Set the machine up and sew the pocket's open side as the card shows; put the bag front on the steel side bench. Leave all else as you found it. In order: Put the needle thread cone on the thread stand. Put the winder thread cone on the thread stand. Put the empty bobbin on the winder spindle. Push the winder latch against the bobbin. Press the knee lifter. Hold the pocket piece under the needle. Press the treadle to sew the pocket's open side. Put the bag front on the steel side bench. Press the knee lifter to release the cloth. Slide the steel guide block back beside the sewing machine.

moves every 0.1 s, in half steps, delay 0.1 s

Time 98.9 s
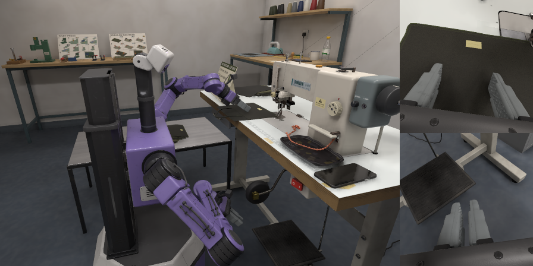C522 R545696461575564483477500403013e521655389 L559588543577561519524500403070e466574597

R500556500e500554500 Le500536487
R500556500e500554500 Le499536485
R500556500e500554500 Le499536485
R500554500e500556500 Le499536485
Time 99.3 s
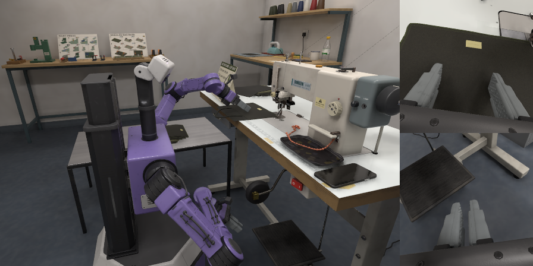C522 R545705461575564483477500403013e521663389 L559588543577561519524500403070e465580595

R500554500e500556500 Le499536484
R500554500e500556500 Le501536483
R500552500e502554499 Le501536483
R500550500e502554499 Le501536483
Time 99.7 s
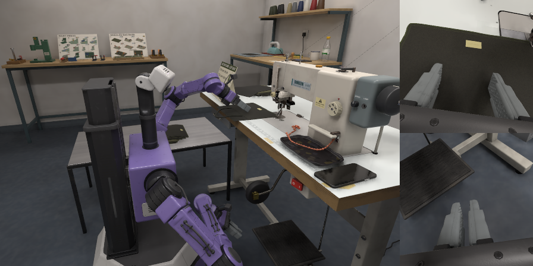C522 R545714461575564483477500403013e521672389 L559588543577561519524500403070e465585592

R500548500e503552501 L500508500e500536481
R500546500e504552501 Le500534479
R500544500e503548501 Le500532481
R500542500e502544499 Le501528483
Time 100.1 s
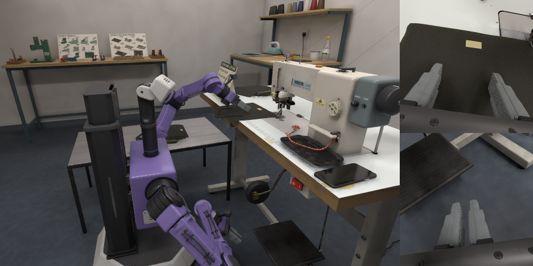C522 R545721461575564483477500403013e521679389 L559588543577561519524500403070e465590589

R500538500e500538500 Le501526485
R500536500e500534500 Le502522487
R500532500e500532500 Le502520487
R501530502e500528500 Le503518489
